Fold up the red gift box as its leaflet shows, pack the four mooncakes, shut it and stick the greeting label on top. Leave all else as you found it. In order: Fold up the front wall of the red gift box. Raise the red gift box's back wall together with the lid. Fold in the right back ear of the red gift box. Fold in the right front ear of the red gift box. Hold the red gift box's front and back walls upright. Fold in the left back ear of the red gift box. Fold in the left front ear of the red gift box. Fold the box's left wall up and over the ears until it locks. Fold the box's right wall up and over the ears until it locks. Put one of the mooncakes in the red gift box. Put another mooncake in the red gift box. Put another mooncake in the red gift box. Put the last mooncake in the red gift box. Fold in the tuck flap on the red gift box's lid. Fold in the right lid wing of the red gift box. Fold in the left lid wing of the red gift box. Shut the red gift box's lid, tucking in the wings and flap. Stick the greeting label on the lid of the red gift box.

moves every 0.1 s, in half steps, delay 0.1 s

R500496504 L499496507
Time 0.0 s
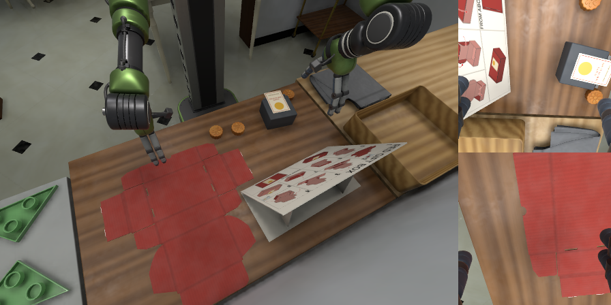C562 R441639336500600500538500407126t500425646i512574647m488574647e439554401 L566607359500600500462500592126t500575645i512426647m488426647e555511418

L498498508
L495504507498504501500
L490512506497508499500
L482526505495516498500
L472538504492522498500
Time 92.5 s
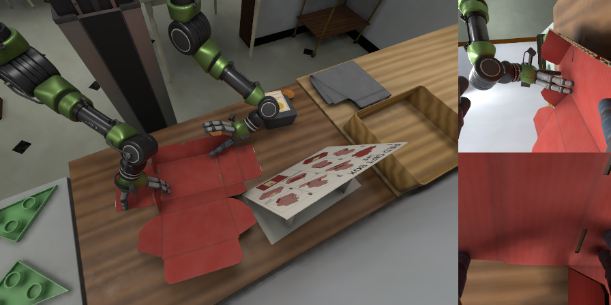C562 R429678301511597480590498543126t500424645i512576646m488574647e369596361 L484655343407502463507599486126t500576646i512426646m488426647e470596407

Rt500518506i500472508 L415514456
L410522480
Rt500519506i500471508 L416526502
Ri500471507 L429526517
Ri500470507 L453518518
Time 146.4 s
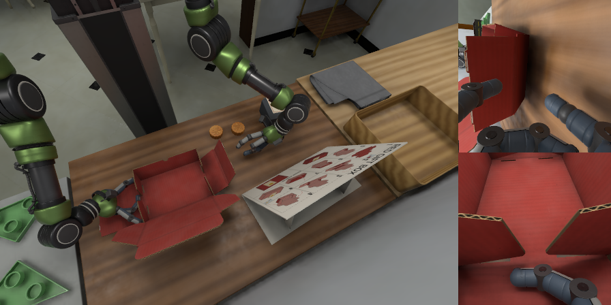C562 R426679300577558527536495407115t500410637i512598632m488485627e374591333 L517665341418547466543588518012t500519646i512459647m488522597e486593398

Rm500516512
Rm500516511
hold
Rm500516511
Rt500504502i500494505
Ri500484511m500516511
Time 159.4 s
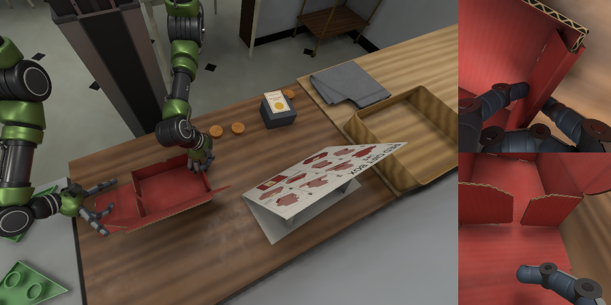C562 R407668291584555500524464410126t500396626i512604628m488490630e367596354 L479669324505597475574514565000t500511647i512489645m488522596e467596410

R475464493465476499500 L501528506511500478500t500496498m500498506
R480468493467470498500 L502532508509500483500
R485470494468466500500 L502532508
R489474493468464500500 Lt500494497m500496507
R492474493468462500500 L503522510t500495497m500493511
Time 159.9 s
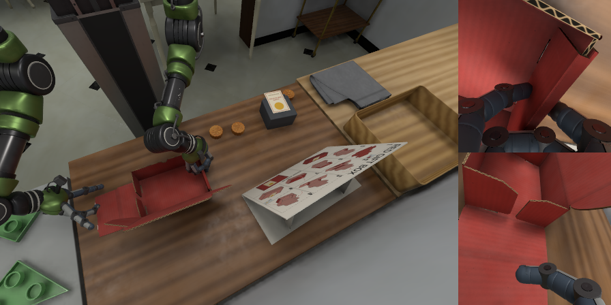C562 R401661290584554500536443426126t500396626i512604628m488489630e367596359 L479670323517596479575501566000t500511647i512490645m488525592e467596406

R492474493468462500500 L503512510t500494496m500493513
R492472493469460502500 L503504510504502500500t500491495m500493514
R491472496470460501500 L502496508t500489494m500493514
R491472496470460501500 L502496508t500488494m500493514
R489472497469462499500
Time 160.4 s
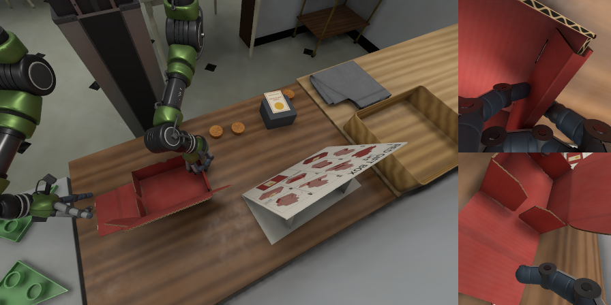C562 R400656289583555510552430451126t500396626i512604628m488489630e367596359 L479670324516597480575501566000t500507644i512488646m488523596e467596407

R489474497468462500500
R489474497468462500500 Lt500501501m500499496
R491474496468460500500 Lt500502502m500499493
R491472496468460500500 Lt500502503m500499493
R491472496468460500500 Lt500499501m500499495
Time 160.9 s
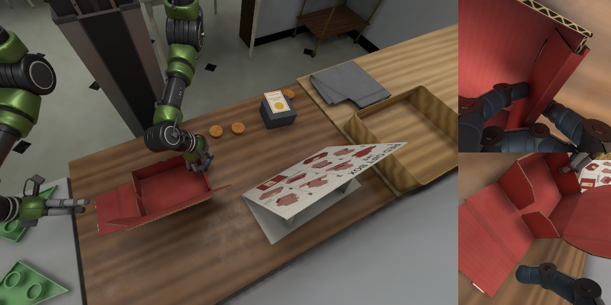C562 R397651288579558520561423482126t500396626i512604628m488489630e367596359 L479669324517597480575501566000t500508645i512489646m488521596e467596407

R489472497468462500500 Lt500494499i500513494m500501500
R489474497468462500500 L501500502t500489495i500513493m500501505
R490474499470464501500
R495480498479472500500 Lt500493495m500500507
R497488499488484500500 Lt500490493m500499508
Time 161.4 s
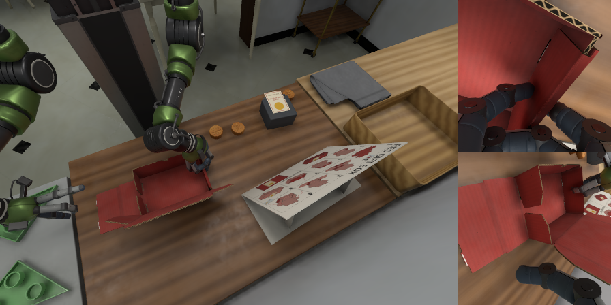C562 R395646287573563527561422515126t500396626i512604628m488489630e367596361 L479669324517597481575500566000t500510647i512492645m488522594e467596407

Lt500487491m500498509
Lt500484489i500514492m500497510
Lt500480488m500495510
R499500503 Lt500478489m500494510
hold
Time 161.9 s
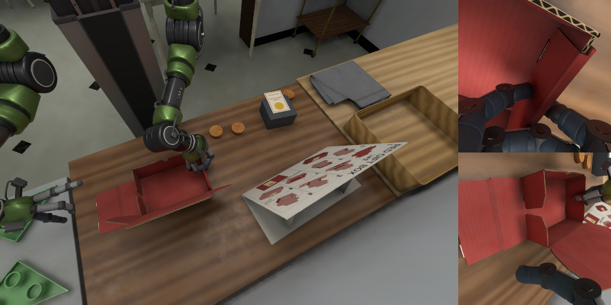C562 R395644287571564529560423524126t500396626i512604628m488489630e367596361 L479669324517597480575500566000t500508643i512490645m488523598e467596407

hold
hold
Lt500510503i500497499m500501496
Lt500517502i500487501m500502493
Lt500523505i500480504m500503491
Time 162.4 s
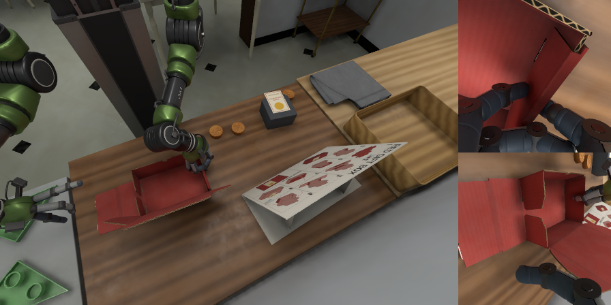C562 R395644287571564529560423524126t500396626i512604628m488489630e367596361 L479669324517597480575500566000t500506644i512486646m488521600e467596407

Lt500525504i500479504m500503493
Lt500525501i500479501m500502498
Lt500521499i500479500m500500504
Lt500520497i500482499m500498507
Lt500515497i500485497m500495511
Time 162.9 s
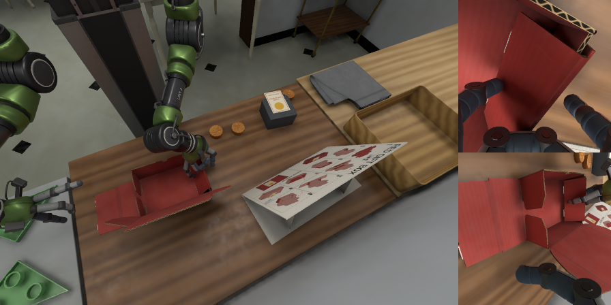C562 R395644287571564529560423523126t500396626i512604628m488489630e367596361 L479669324517597481575500566035t500543648i512456649m488524592e467596407

Li500491496m500493512
Li500499498m500493512
Li500503499m500493510
Lm500494507
Li500504500m500496503
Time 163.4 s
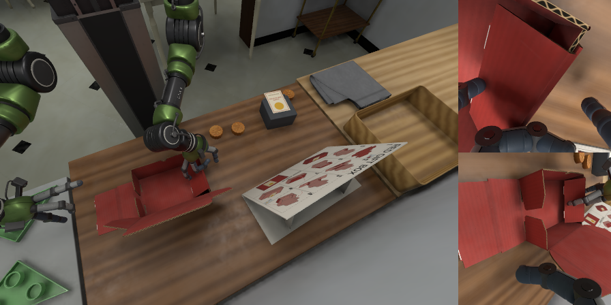C562 R395644287571564529560423524126t500396626i512604628m488489630e367596361 L479668324517597480575500566058t500557645i512444646m488520601e467596407

Li500505500m500499499
L498504501500500500500i500506501m500501497
L496500500497502506500i500507501m500503496
L494494501494504515500m500505496
L492492502491504521500i500503501m500505497
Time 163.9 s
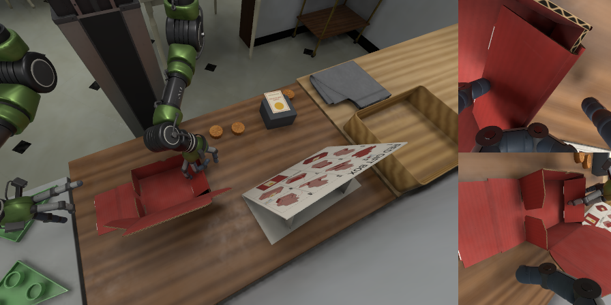C562 R395644287571564529560423523126t500396626i512604628m488489630e367596361 L479669324516597480575501566056t500558645i512449646m488521597e467596407

L492492502490504527500i500498500m500503500
L495496503488502527500i500494499m500499502
L498500501489502529500i500494499m500497503
L501504502489500529500i500497500m500497502
L503506501489500529500
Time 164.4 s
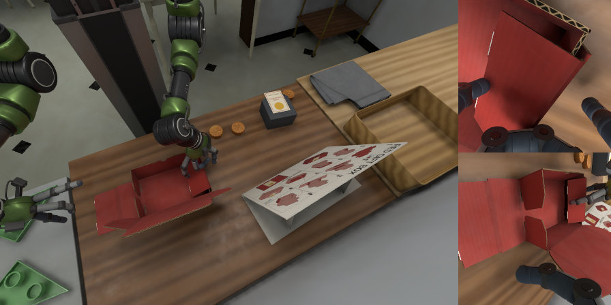C562 R395644287571564529560423523126t500396626i512604628m488489630e367596361 L477668324500596474575518563055t500558645i512446646m488524596e467596412

L501504502491500521500i500501500m500498502
Lm500497503
Lm500496505
hold
Lm500498505
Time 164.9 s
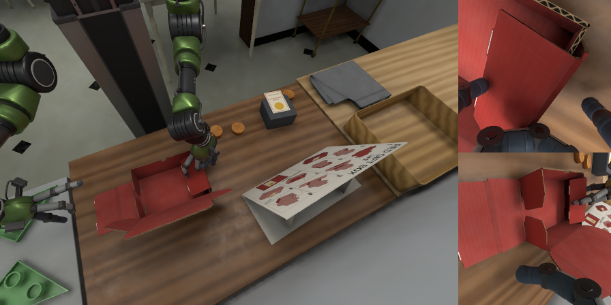C562 R395644287571564529560423523126t500396626i512604628m488489630e367596361 L477668324487594469572531562057t500558645i512446646m488521597e467596415

Lm500500503
Lm500502502
Lm500504499
Lt500488501i500509501m500503502
Lt500473501i500520501m500500502
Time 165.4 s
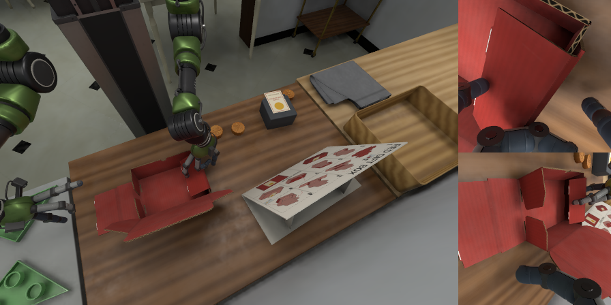C562 R395644287571564529560423523126t500396626i512604628m488489630e367596361 L477668324487594469572531562055t500557645i512447646m488523599e467596415

L499502503t500474501i500518501m500498497
Lt500477499i500521498m500496496
Lt500487499i500521497m500496497
Li500520497m500496500
Li500520496m500497504
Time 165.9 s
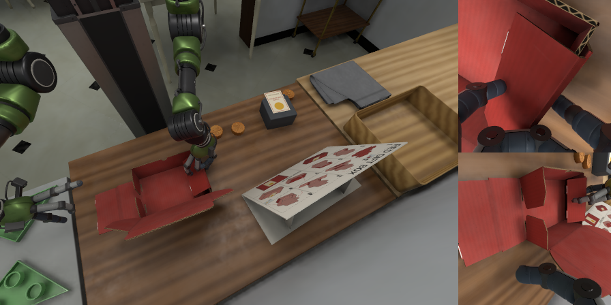C562 R395644287571564529560423523126t500396626i512604628m488489630e367596361 L477668323487594468572531562014t500524645i512465647m488521593e467596415

Li500520495m500498508
Li500520495m500499508
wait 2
Li500509500m500501502
Li500510502m500501503
Lm500501504
Lm500501504
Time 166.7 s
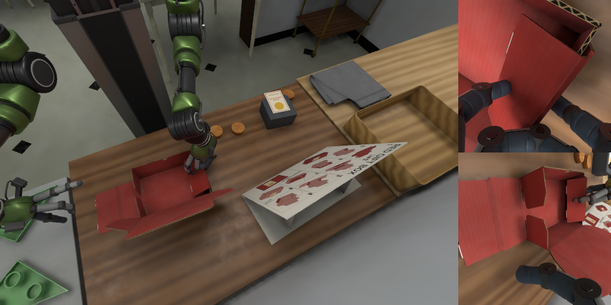C562 R395644287571564529560423523126t500396626i512604628m488489630e367596361 L477668323486594468572532562011t500523645i512469648m488522597e467596415

Lm500500503
Lm500499501
Lm500497499
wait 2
Li500508497m500500501
Li500516498
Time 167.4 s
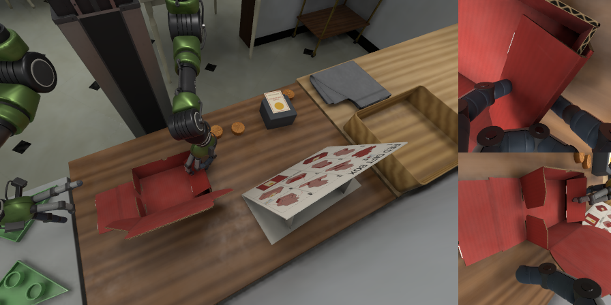C562 R395644287571564529560423523126t500396626i512604628m488489630e367596361 L477668323486594468572532562011t500523645i512469649m488521597e467596415

hold
Lm500501502
Lt500499501m500501503
Lt500498501i500515498m500500503
Lm500499503
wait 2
Lt500500498i500508497m500498498
Li500517498
Lt500499497m500497497
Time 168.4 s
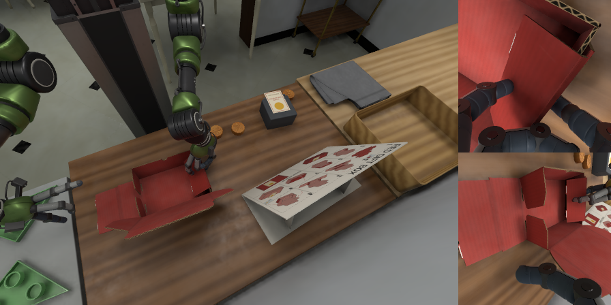C562 R395644287571564529560423523126t500396626i512604628m488489630e367596361 L477668323486594468572532562009t500523646i512470649m488522598e467596415

Li500517498m500498499
Lt500498499m500499501
Lt500498501m500501502
Lt500497503m500502503
hold
hold
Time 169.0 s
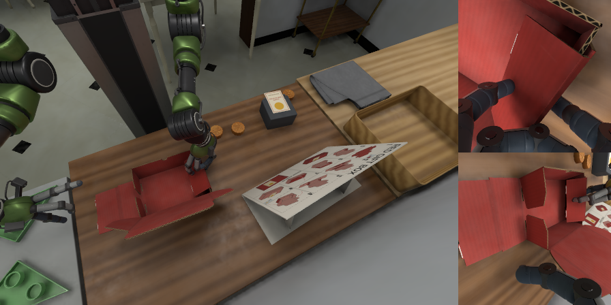C562 R395644287571564529560423523126t500396626i512604628m488489630e367596361 L477668323486594468572532562009t500522646i512472650m488521597e467596415

Lt500500499
Lt500500497m500500499
Lt500500496
Lt500500496m500499499
Lt500499498m500499500
Lt500493501i500508497m500499501
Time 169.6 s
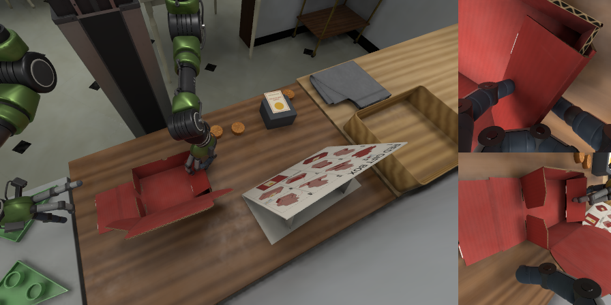C562 R394644287571564529560423523126t500396626i512604628m488489630e367596361 L477668323486594468572532562009t500523643i512472650m488522596e467596415

Lt500488503i500517498m500499503
Lt500490502i500517498m500499504
Li500519497m500500504
Li500520496m500501500
Lm500501498
Lm500501497
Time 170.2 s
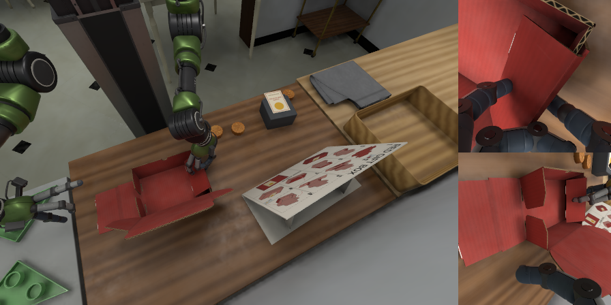C562 R395644287571564529560423524126t500396626i512604628m488489630e367596361 L477667324486594468572531562006t500518646i512470651m488521599e467596415

hold
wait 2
R539488517505504488500t500527517i500467519m500555520
R578476532509506474500t500529520i500470519m500578519
R611468545513508465500t500523514m500573509
R624466549514510460500m500538497
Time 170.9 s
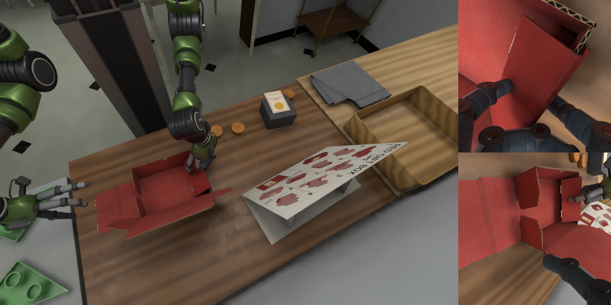C562 R399643288574560529556420521125t500415640i512582643m488532651e367596362 L477667324487594468572531562006t500519647i512470651m488522597e467596415

R631472545515510462500m500517495
R636480540516508463500
R638490532516508468500
R641498526515506471500
R642504523515506473500m500501500
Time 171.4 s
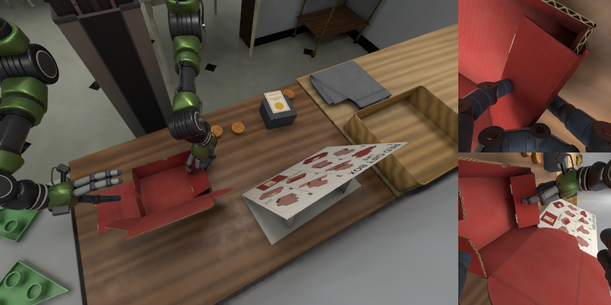C562 R425638297588538529536407510126t500425645i512574647m488573647e366596367 L477667324487594468572531562005t500519647i512470651m488522597e467596415

R638510521514506476500
R628518519512504481500
R617528519510504485500
R604538517507502489500
R595544517507502492500
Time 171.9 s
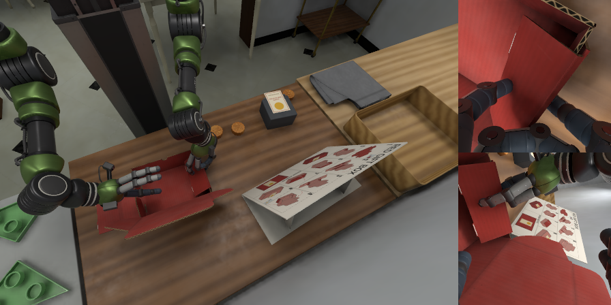C562 R451640301593522529522403501126t500425645i512574647m488574646e367596362 L477667324487594468572531562005t500519647i512470651m488522597e467596415

R583544517
R574540518
R564536516
R557532516
R539522512
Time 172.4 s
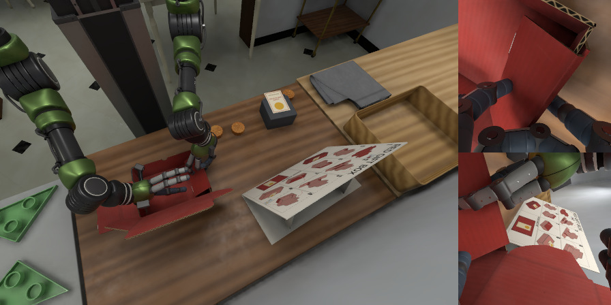C562 R467648304594517529519402498126t500425645i512574647m488574647e372596355 L477667324487594468572531562005t500518647i512470651m488522597e467596415

R523514508
hold
hold
hold
hold
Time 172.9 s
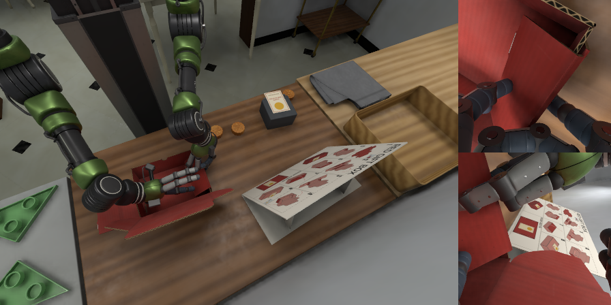C562 R472651305594517529519402498126t500425645i512574647m488574647e374595353 L477667324487594468572531562005t500518647i512470651m488522597e467596415

hold
hold
R498496504
hold
hold
R499498503
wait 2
R507508505 L498506501
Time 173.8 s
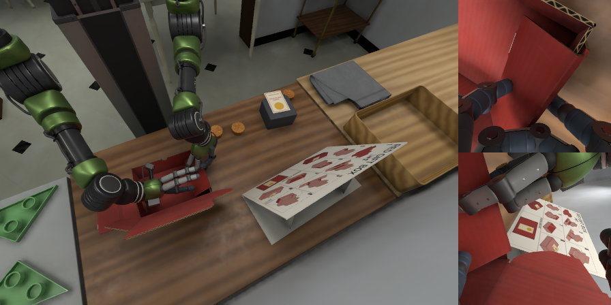C562 R472650306594517529519402498126t500425645i512574647m488574647e374595354 L477667324487594468572531562005t500518647i512470651m488522597e467596415

R516514507 L498504501
R524520510 L498502501
R527522510
R528524514t500499500
R529526515 Lt500492498i500514497
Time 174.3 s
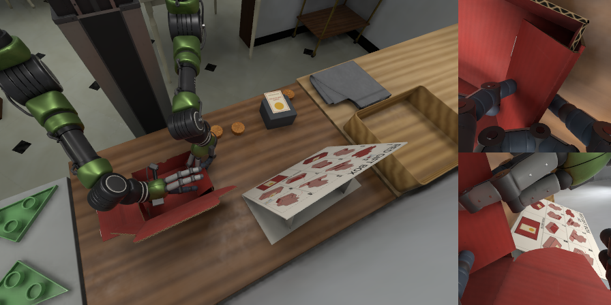C562 R475653306594518529520402498126t500429647i512574647m488574647e375595353 L477667324487594469572531562005t500520647i512474650m488522597e467596415

R529524518t500494498 L497506499t500490498i500512498
R530522520t500491497 Li500510498
R530520520t500487495 Lt500489497
R531520522t500484494 Li500509499
Rt500482493
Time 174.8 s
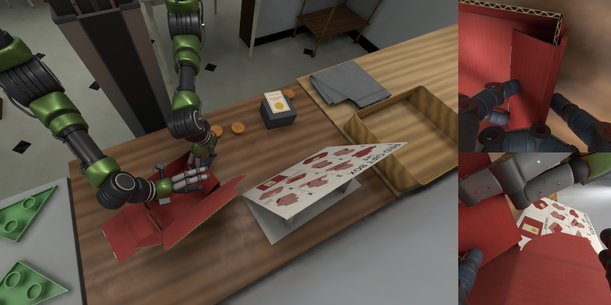C562 R479654307594520528521402500122t500435649i512574647m488574647e377595351 L478667325488594469572530563007t500523648i512477650m488522597e467596416

Rt500480492
Rt500478490
Rt500476489
Rt500474488
Rt500473487
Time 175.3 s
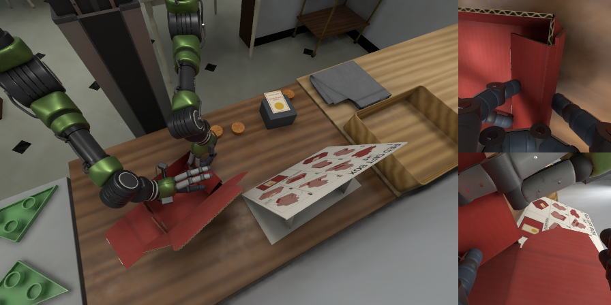C562 R480654307594521528522402501123t500435649i512574647m488574646e378594351 L478667325488594469572530563007t500524648i512478651m488522597e467596416

Rt500472485 Lt500487498i500506497m500499501
Rt500471484 Lt500479496i500517495m500499502
Rt500470483 Lm500498502
Rt500469483 Li500517495m500498502
Rt500469483 Lm500499502
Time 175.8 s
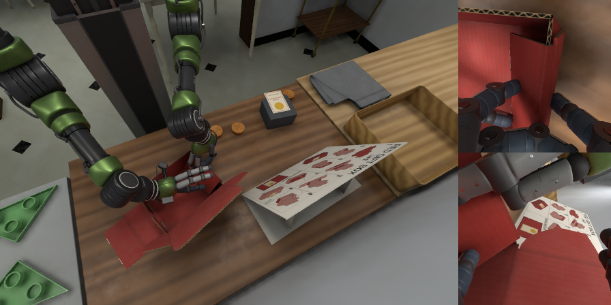C562 R481654307594520528521402501125t500432648i512574647m488574646e378594350 L478667325488594469572529563006t500523649i512478651m488521598e467596416

Rt500468482 Lm500500501
Rt500467481 Lm500501500
Rt500467480
Rt500467480
Rt500467479
Rt500466479
Lm500500499
Lm500501498
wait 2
R495514512t500499497i500492500m500491500 Lm500500501
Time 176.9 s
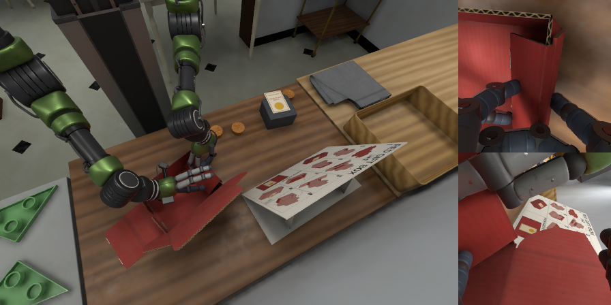C562 R481653307594520528521402501126t500425646i512574647m488574646e378594350 L478667325488595469572529563006t500523649i512478650m488522597e467596416

R488498507t500509499i500488500m500488500
R476474502t500510499i500489499m500489499
R466446496t500512500i500490499m500489499
R452424493t500513501i500489500m500488500 Lt500484496i500522494
R438416492499498498500t500513500i500488500m500487500 Li500525493
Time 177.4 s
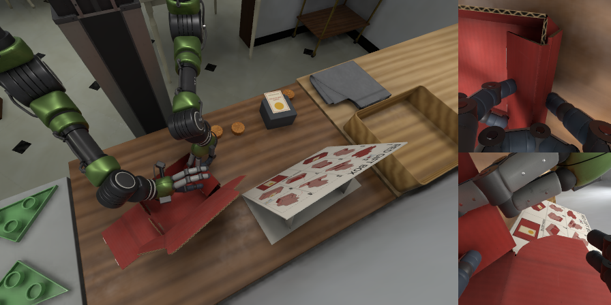C562 R479651307594519529520402499105t500437645i512559647m488559646e376595353 L478667324487594469572530563003t500518648i512473651m488522597e467596415

R431428488493492504500t500511500i500495500m500494500 Lt500484496
R431450479487484510500t500504500i500495500m500495500 Lt500483496
R433474471481476515500i500499500m500498500 Lt500483495
R435492466477470520500t500507500i500493500m500493500 Li500526492
R435502463474466524500t500503500i500497500m500499500
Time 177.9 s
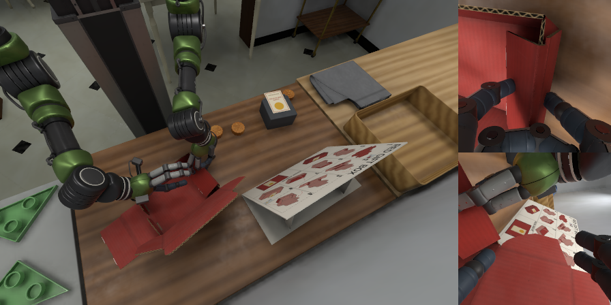C562 R466638304591524533524403505081t500450646i512549647m488547646e371596357 L478667324487594469572531562002t500517649i512473651m488522597e467596415

R436506460473464525500t500508500i500494500m500494500
R436508460471464526500t500498500i500501500m500502500
R437510462471464526500
R437508462469466527500
R437510462469466527500t500499500
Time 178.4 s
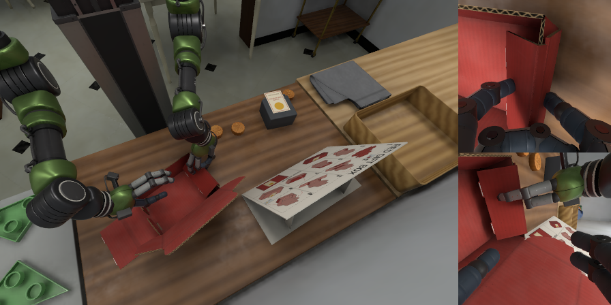C562 R454640297576545547534411529074t500454646i512545647m488545646e374595351 L478667324487594469572531562002t500517649i512473651m488522597e467596415

R440510463469472527500
R443512464469478527500
R447516463467486528500
R452518463464494530500
R456522463462502531500
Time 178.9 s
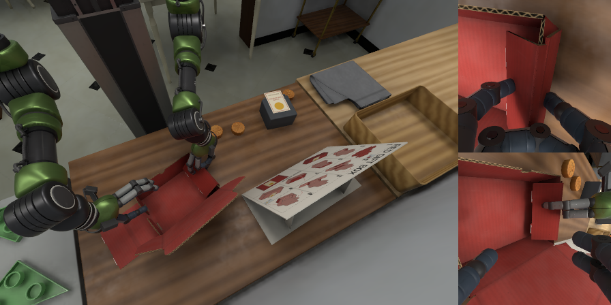C562 R442643290558567547542426553077t500453646i512546647m488546646e375594348 L478667324487594469572531562002t500517649i512473651m488522597e467596416

R459522464460508532500
R461524464460512532500
R461524464459514530500
R462526462459514530500
R461526464459514530500
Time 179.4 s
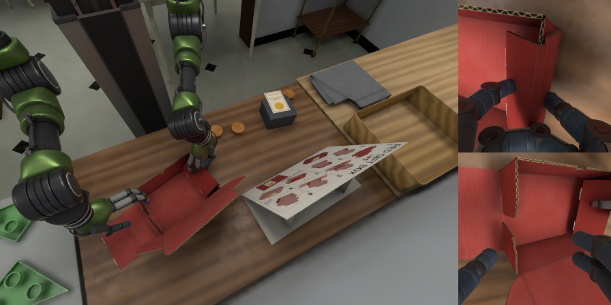C562 R433648282543587525557452567077t500453646i512546647m488546646e373595352 L478667324487594469572531562002t500517649i512473651m488522597e467596416

R463526463459514530500
R464528465459514530500
R465536467462514526500
R470546471467512523500
R479568480475510517500
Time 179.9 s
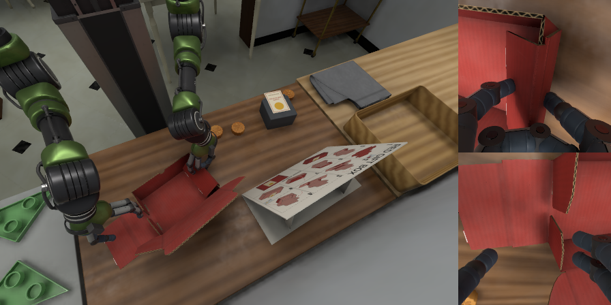C562 R426654274525597497570483569077t500453646i512546647m488546646e372596356 L478667324487594469572531562002t500517649i512473651m488522597e467596415

R490590490
R496602498491502505500
R499602503
R499588503498500501500
R499572503
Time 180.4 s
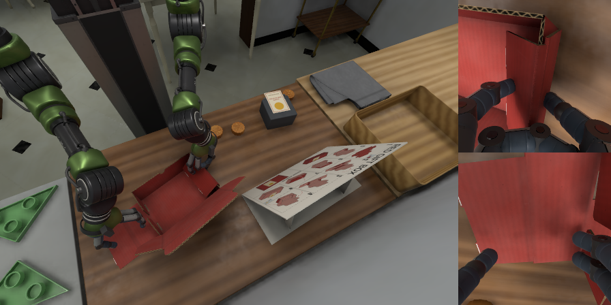C562 R423670271518597486574497568077t500453646i512546647m488546646e373595355 L478667324487594469572531562002t500517649i512473651m488522597e467596415

R499546503
hold
hold
Ri500500501
hold
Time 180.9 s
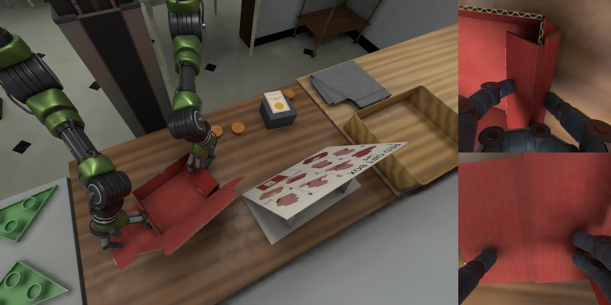C562 R423677271517597485574497567077t500452645i512546646m488546646e374595354 L478667324487594468572531562002t500517649i512473651m488522597e467596415

hold
R497514502
R498512504
R490512510502504499500
R483512519502508499500i500500501
R472512532502514499500i500500502
R461512545503520501500
R454512553501524502500
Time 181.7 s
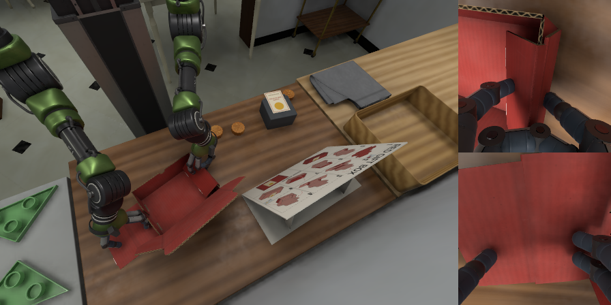C562 R422677272518597484576497565077t500452645i512546646m488546646e373595355 L478667324487594469572531562002t500516649i512472651m488522597e467596415

R451514560501526502500
R451514564501526502500
R454514565501526502500
R459514562502524503500
R464514555502520503500i500498500
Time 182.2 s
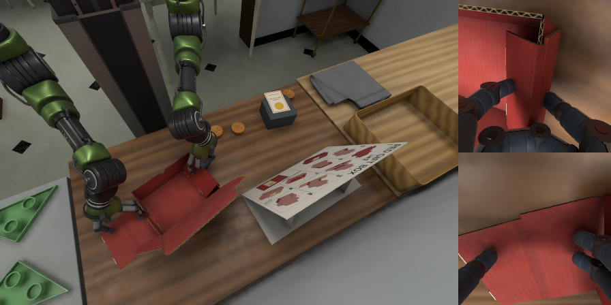C562 R415677281515597481586496552078t500453645i512548647m488546646e367596363 L478667324487594468572531562002t500516649i512472651m488522597e467596415

R472514544504514502500
R478514533502510503500i500497500
hold
R490510515500502504500i500496501
hold
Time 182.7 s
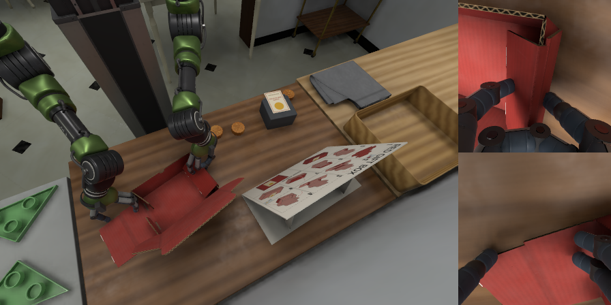C562 R410677288514597481591495542077t500453646i512548646m488546646e363596367 L477667324487594469572531562002t500516649i512473651m488522597e467596415

R494510510
hold
hold
R488474507i500496502 L498502501
R481440504 L498498501
R478412498500502500500i500496501 L498496501
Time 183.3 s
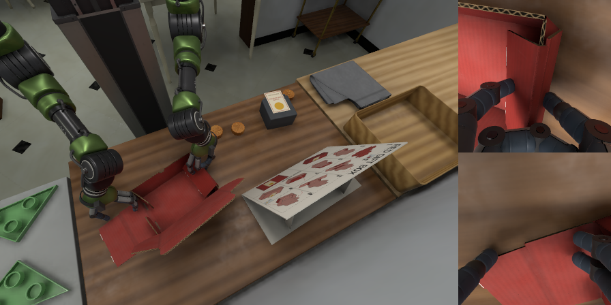C562 R409677289513597482591495541076t500453646i512546647m488546646e363596367 L477667324487594469572531562001t500516649i512473651m488522597e467596415

R480406497502508495500i500500499
R480424502506516487500i500502499 L498498501500502500500
R482442505510522481500 L499498503500504500500
R483460510514528476500 L499498503500508500500
R484470512516530472500 L498500504500512500500
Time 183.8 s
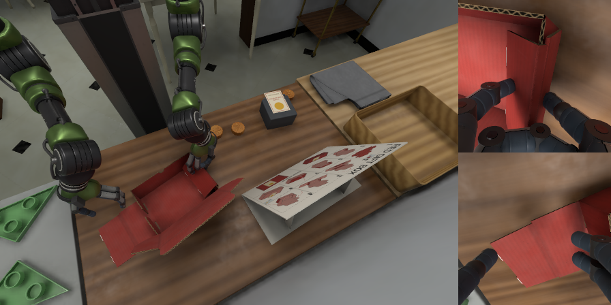C562 R406661289518597483593488534076t500453646i512545647m488546646e360595372 L477667324486594469573531561001t500516649i512473651m488522597e467596415

R484476512518532471500 L497500506500516500500
R484478512517534470500 L497500506500520500500
R485480513517536470500 L498498508500522500500
R485484513517536470500 L497498506500522500500
R488486511520534470500 L497500506500522500500
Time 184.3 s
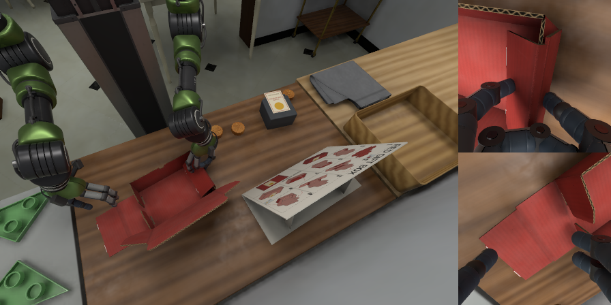C562 R403657291534593488594467510076t500453646i512546647m488546646e360595375 L477667325483594471579531553002t500516649i512473651m488522597e467596416

R489488509520534470500 L497500506500518500500
R490490506522534469500 L498500505499514498500
R490492503522534469500 L498500504499510498500
R492494502522534469500
R494496501523532471500 L498500501500504500500
